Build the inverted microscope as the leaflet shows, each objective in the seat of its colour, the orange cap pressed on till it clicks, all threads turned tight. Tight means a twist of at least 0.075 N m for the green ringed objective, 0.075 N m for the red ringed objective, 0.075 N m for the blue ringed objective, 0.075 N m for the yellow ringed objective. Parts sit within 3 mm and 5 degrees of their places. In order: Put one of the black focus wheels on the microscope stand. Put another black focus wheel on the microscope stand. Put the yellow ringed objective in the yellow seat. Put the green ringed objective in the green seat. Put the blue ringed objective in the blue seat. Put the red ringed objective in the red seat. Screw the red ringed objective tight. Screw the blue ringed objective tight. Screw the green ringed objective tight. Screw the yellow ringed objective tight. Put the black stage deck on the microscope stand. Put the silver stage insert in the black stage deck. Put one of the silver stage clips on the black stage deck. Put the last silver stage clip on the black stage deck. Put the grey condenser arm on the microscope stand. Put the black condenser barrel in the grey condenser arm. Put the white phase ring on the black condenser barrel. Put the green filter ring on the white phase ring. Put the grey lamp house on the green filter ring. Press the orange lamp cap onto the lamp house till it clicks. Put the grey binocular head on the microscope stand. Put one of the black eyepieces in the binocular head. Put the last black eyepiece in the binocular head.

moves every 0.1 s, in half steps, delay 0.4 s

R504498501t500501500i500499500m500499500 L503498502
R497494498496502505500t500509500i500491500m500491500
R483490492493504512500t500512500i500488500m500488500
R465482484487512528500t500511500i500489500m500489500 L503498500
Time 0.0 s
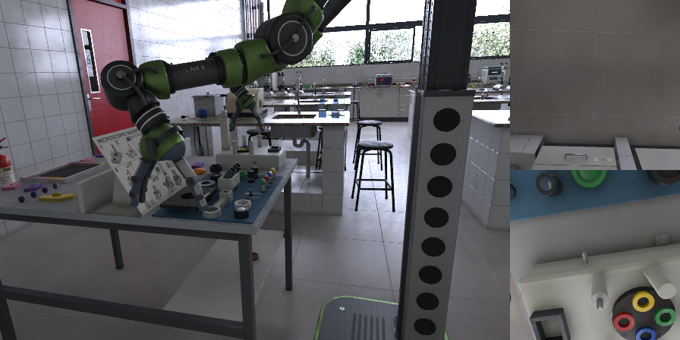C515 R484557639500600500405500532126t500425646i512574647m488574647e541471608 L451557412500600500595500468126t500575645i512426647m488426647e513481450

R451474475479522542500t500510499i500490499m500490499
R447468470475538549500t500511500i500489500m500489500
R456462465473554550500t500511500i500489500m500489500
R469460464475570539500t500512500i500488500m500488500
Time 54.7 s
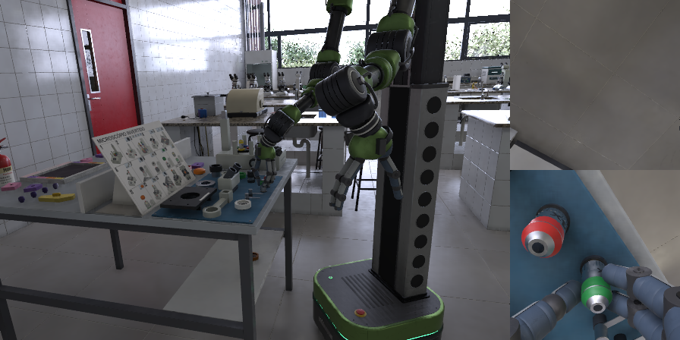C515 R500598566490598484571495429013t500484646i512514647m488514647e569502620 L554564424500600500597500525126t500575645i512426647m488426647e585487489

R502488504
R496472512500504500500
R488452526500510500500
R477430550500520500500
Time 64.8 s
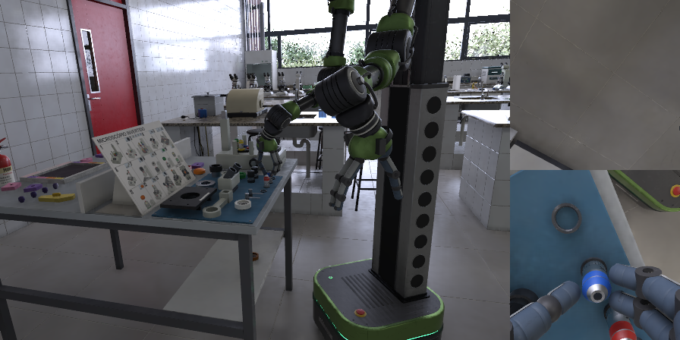C515 R507597592505600496582493443019t500481645i512518646m488516647e580507636 L554564424500600500597500525126t500575645i512426647m488426647e585487489

Rt500509497i500495498m500493497
Rt500511496i500494497
Rt500509497
hold
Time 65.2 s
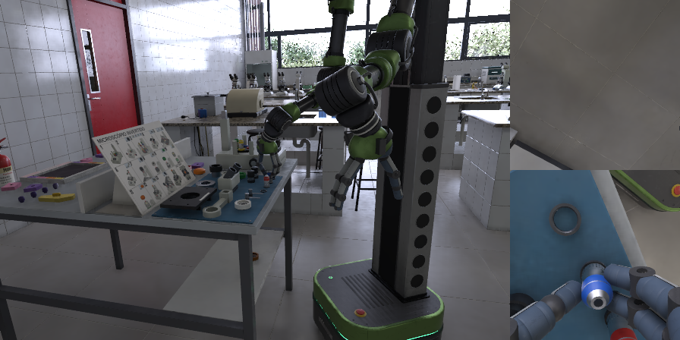C515 R507598592505600496582493443015t500482645i512515647m488513647e579507635 L554564424500600500597500525126t500575645i512426647m488426647e585487489

R502494504
R502486504
R498468513
R494448528
R487428550500498500500
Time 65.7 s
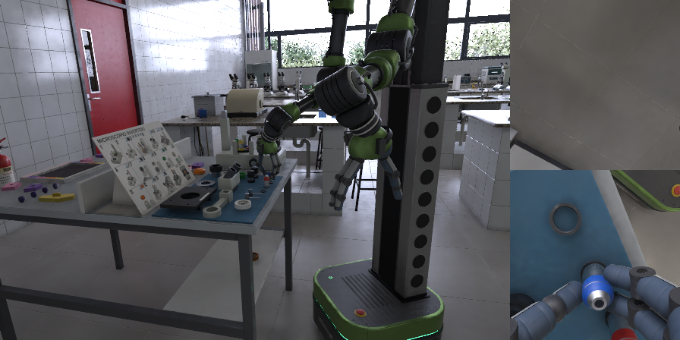C515 R507598592505600496582493443013t500484645i512515646m488513647e579507635 L554564424500600500597500525126t500575645i512426647m488426647e585487489

R480414573t500509496i500493497m500492497
R475408594t500510496i500492497m500491497
R471408606500498500500t500512496i500491497m500490497
R469410614502496501500t500511496m500490496
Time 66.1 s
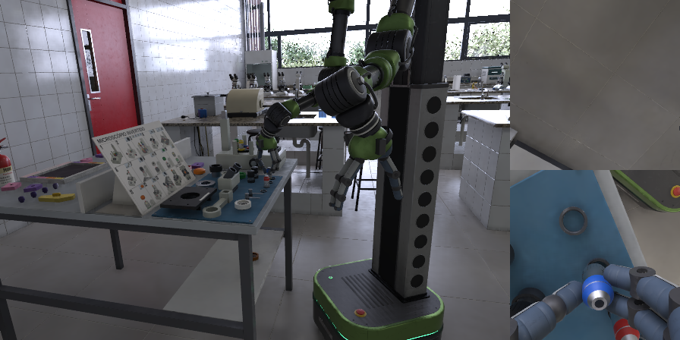C515 R506591595505600496582493443013t500484645i512515646m488513647e582507638 L554564424500600500597500525126t500575645i512426647m488426647e585487489

R466414618
R465420619502496501500
R466426622
R465432626500496500500
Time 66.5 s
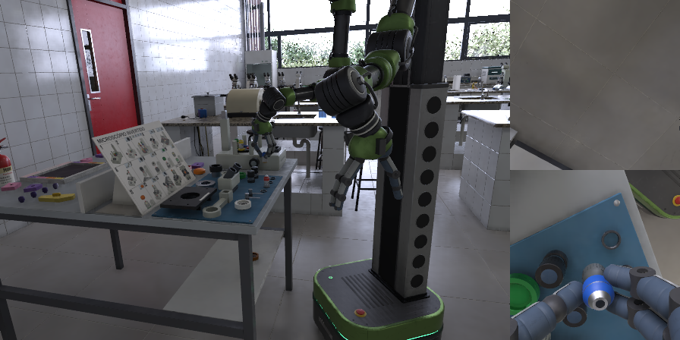C515 R501576611505600496583493444012t500485645i512515646m488513647e589508644 L554563424500600500597500525126t500575645i512426647m488426647e585487489

R462438629
R462452634
R460466635502496501500
R459490637
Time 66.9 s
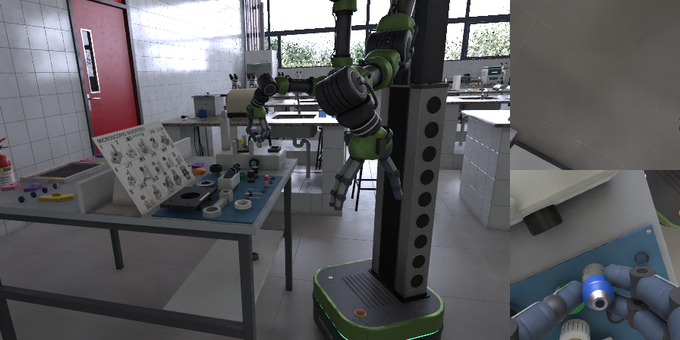C515 R496564630505600496584493446012t500485645i512515646m488513647e591508645 L554564424500600500597500525126t500575645i512426647m488426647e585487489

R459512637502496501500
R460534633
R462552629500496500500
R466562615
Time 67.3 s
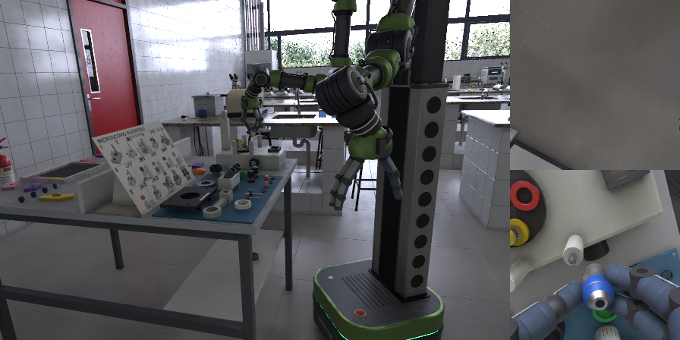C515 R489558652505600496585493447012t500485645i512515646m488513647e587508644 L554564424500600500597500525126t500575645i512426647m488426647e585487489

R471564598
R480554573500498503500
R488538549
R495522526
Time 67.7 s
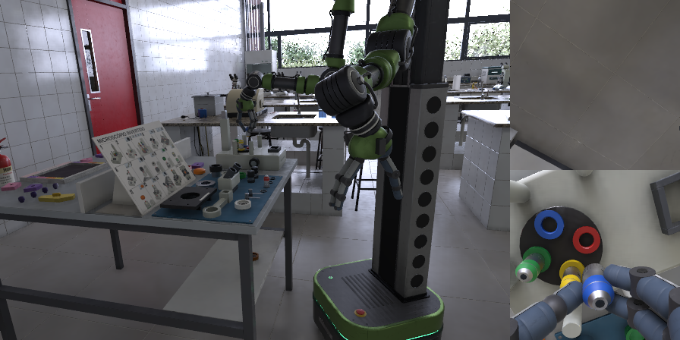C515 R483565673506600496586493449012t500485645i512515646m488513646e579507647 L554563424500600500597500525126t500575645i512426647m488426647e585487489

hold
hold
hold
hold
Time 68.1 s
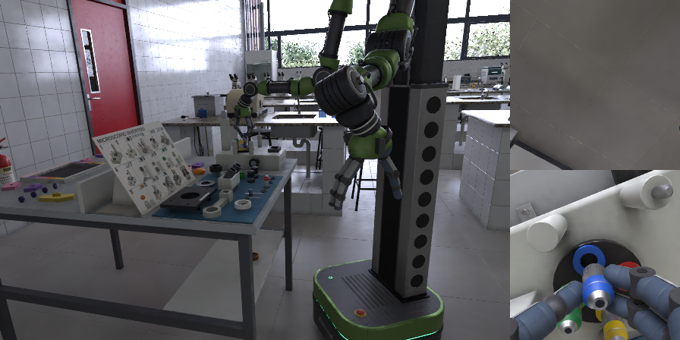C515 R480572683505600496586493450012t500485645i512515646m488513646e574506649 L554563424500600500597500525126t500575645i512426647m488426647e585487489

R500502500
R500508500500500497500
R500512500
R500512503
R502514501
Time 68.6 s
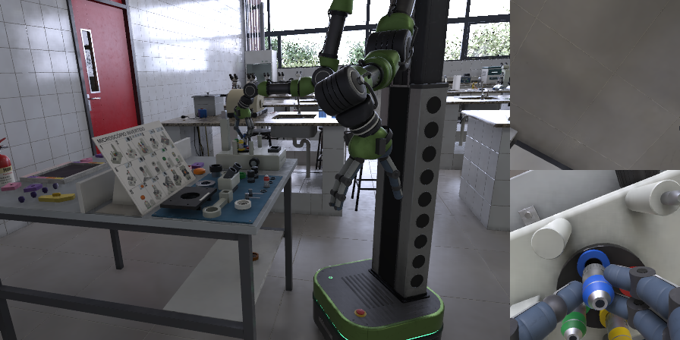C515 R480573683505600496586494450012t500485645i512515646m488513646e574506650 L554563424500600500597500525126t500575645i512426647m488426647e585487489

R502512501
R502512501i500490496
R502510501
R502510501498508499500
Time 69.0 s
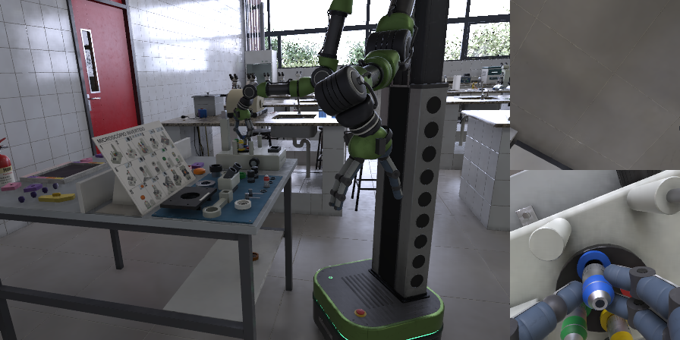C515 R479575683506600496586493450012t500485645i512515646m488513646e573506650 L554563424500600500597500525126t500575645i512426647m488426647e585487489

R502504501500520500500
R500502503500532500500
R500502503500538500500
R500502503500540500500
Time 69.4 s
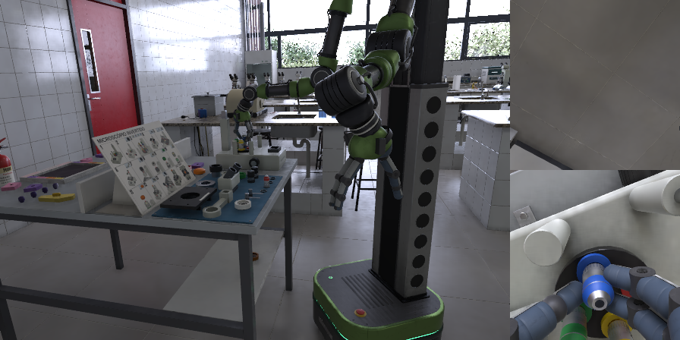C515 R479577683506600496586492449012t500485645i512515646m488513646e572506650 L554563424500600500597500525126t500575645i512426647m488426647e585487489

R502502504500540500500
R500498503500534500500
R502500501500492500500
hold
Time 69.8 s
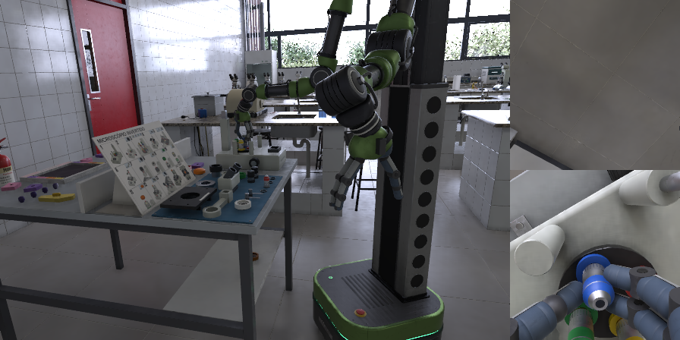C515 R479577683505600494575492434012t500485645i512515646m488513646e571506650 L554564424500600500597500525126t500575645i512426647m488426647e585487489

hold
hold
hold
hold
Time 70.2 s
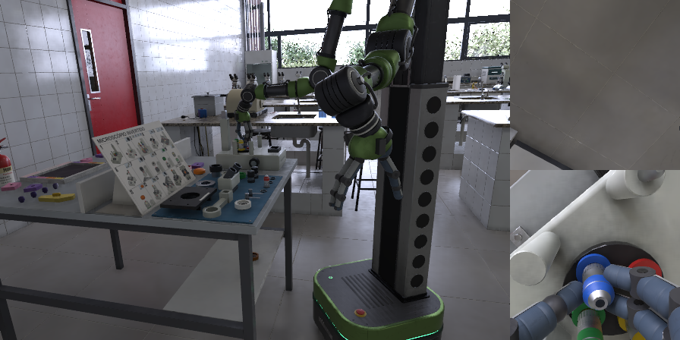C515 R479577683505600494571492430012t500485645i512515646m488513646e571506650 L554563424500600500597500525126t500575645i512426647m488426647e585487489

Rt500506498i500494498m500494498
Rt500501500i500499500m500499500
Rt500499500i500501500m500501500
Rt500498500i500502500m500503500
Rt500496500i500504500m500504500
Rt500493500i500506500m500509500
Rt500488500i500511500m500512500
Rt500491500i500508500
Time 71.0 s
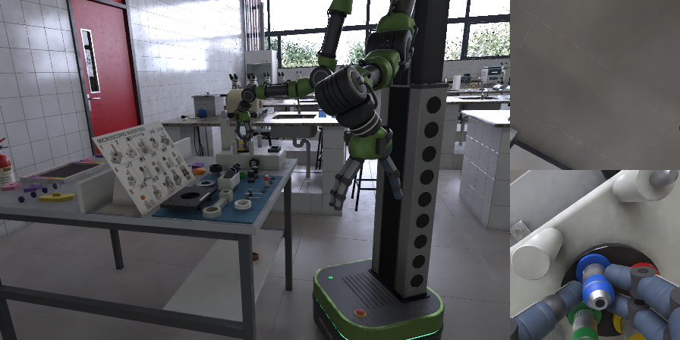C515 R479577683505600494573492432015t500483645i512517646m488514647e571506650 L554563424500600500597500525126t500575645i512426647m488426647e585487489

hold
hold
R502498501
R502496501
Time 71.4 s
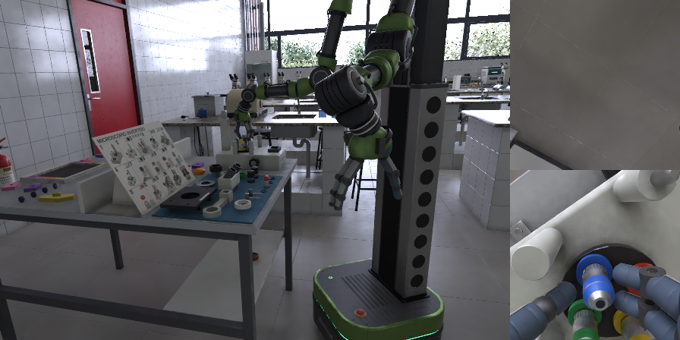C515 R479577683505600494573492432035t500473645i512525646m488525647e571506650 L554563424500600500597500525126t500575645i512426647m488426647e585487489

R502490501
R502476501
R502460494
R504444478499500502500
R511438453498500503500
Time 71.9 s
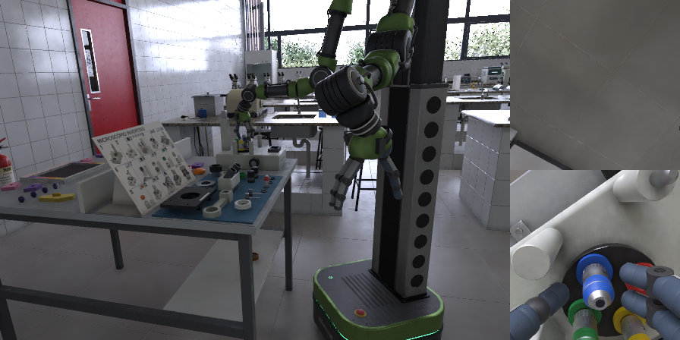C515 R479577683505600494573492432039t500471645i512527646m488527647e571506650 L554563424500600500597500525126t500575645i512426647m488426647e585487489

R519440419496500505500
R526448392496500505500
R531462373495502504500
R535478364495502504500
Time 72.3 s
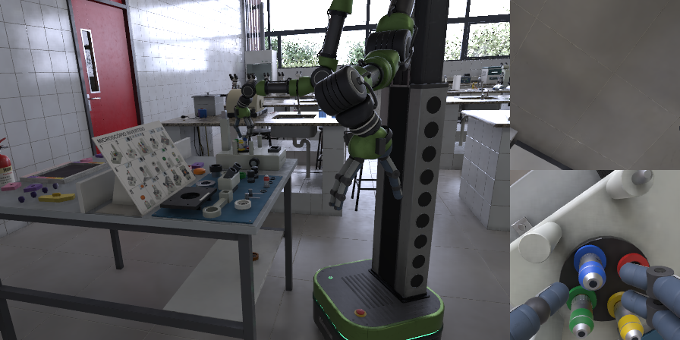C515 R480569680505600494573493432039t500471645i512527646m488527647e574506649 L554563424500600500597500525126t500575645i512426647m488426647e585487489

R536492359494502505500
R539502359494502505500
R539510359494502505500
R539516359494502505500
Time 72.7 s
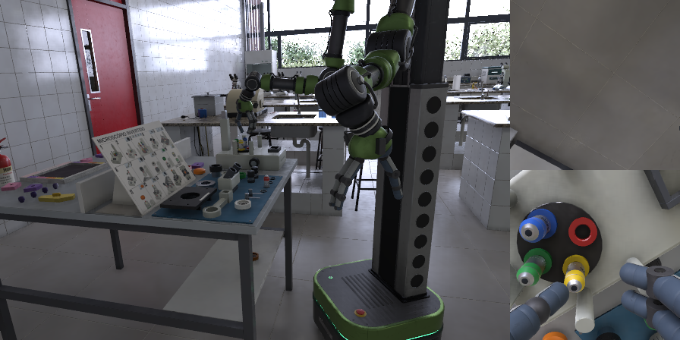C515 R484562661502600492573493432039t500471645i512527646m488527647e582507645 L554563424500600500597500525126t500575645i512426647m488426647e585487489

R538524361494502505500
R539530362494502505500
R538536363
R538542366495502504500
